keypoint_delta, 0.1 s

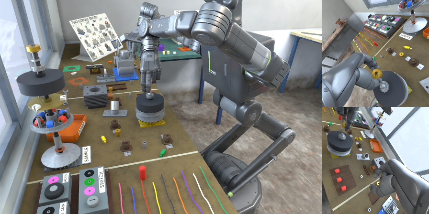R -108 348 1104, 0 100 0, -63 0 -78, 11, tips 15 28 124, 15 65 125, 6 43 74, -10 40 66, -21 39 59. L -51 384 822, 0 100 0, -3 0 100, 25, tips 15 -25 125, 24 -64 126, 7 -66 126, -10 -43 56, -22 -42 51. Base. Camera 555, 1 50 87, 100 -1 0

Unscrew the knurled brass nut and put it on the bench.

R501500501502499503496499496t500500500i500501500m500500500l501500499 L493506480513500482488500516t502484496i498509497m500506498r500501500l501500500
